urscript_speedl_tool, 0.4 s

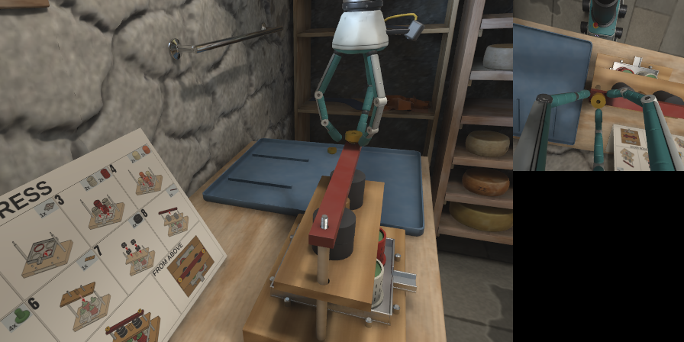R 162 218 579, 0 100 0, -64 0 -77, 39, tips 0 -26 200, 22 13 200, -23 14 200. Base. Camera 453, -3 43 90, 100 6 0

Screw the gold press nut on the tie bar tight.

speedl(in_tool([-0.002, -0.001, -0.001, 0.00, 0.01, -1.98]), a=5)
rq_move(197)
set_thumb([0.000, 0.000, 0.000])
set_index([0.000, 0.000, 0.000])
set_middle([0.000, 0.000, 0.000])
set_base([0.000, 0.000, 0.000])
